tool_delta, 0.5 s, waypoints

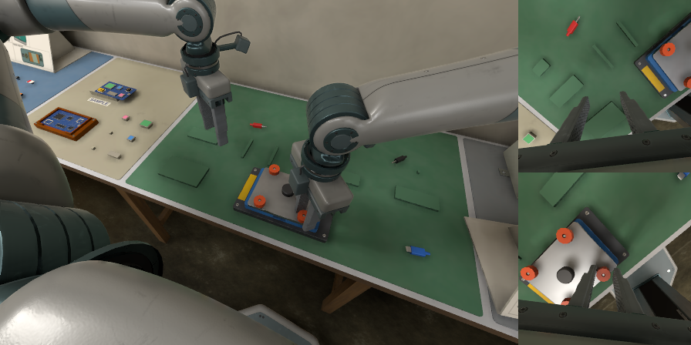R 96 459 239, 0 100 0, 29 0 -96, 33. L -108 409 445, 0 100 0, 56 0 -83, 60. Base. Camera 513, 0 79 61, 100 0 0

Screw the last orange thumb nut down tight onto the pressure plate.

R501500471500500484500 L500500500 B500500500
